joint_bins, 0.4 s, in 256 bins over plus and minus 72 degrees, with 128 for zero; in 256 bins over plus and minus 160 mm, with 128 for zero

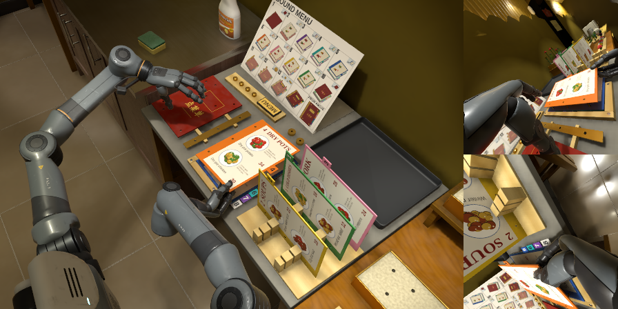R joints 115 13 -86 90 -132 75 87, 523 230 70, 91 38 15, 22 -13 -97, 0, tips 17 40 124, 24 54 124, 6 53 124, -13 53 120. L joints 6 99 -8 62 -16 71 101, 535 530 145, 37 -32 -87, -65 58 -49, 96, tips 17 13 122, 29 -106 123, 6 -107 125, -18 -107 121. Torso joints 451. Base. Camera 222 -327 1042, 30 53 -79, 87 -49 -1

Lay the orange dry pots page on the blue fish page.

127 128 129 125 134 128 122 0 128 128 128 128 128 128 128 128 128 128 128 128 128 128 128 128 128 128 128 255 128 128 128 128 128 128 128 128 128 128 128 128 128 128 128 128
